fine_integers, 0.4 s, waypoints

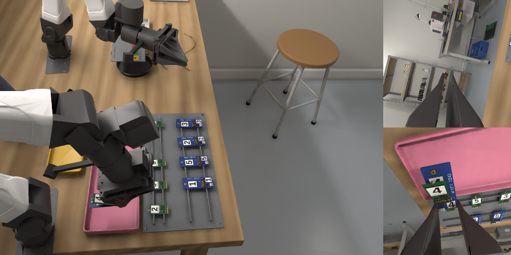R 235 -280 866, 34 -4 -94, 8 100 -1, 29. L 414 54 937, 84 -53 -5, -8 -3 -100, 10. Camera 271 -613 1466, 18 63 -76, 98 -18 8
23462,-27984,86619,1047,27876,-320,2874,41369,5420,93664,-9831,16460,-16222,1011

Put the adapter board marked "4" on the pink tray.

23563,-27837,87228,1075,27806,-269,1874,41368,5415,93662,-9823,16453,-16230,1021
